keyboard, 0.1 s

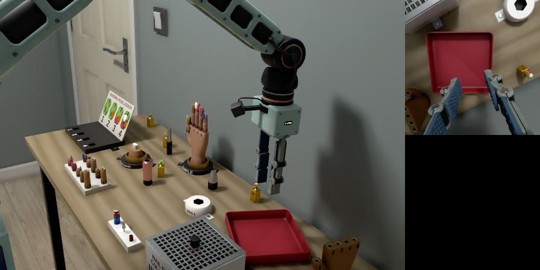R 159 429 749, 0 100 -1, -37 0 93, 42. Base. Camera 575, 1 40 92, 100 -3 0

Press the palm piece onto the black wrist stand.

> d16 f1 s16
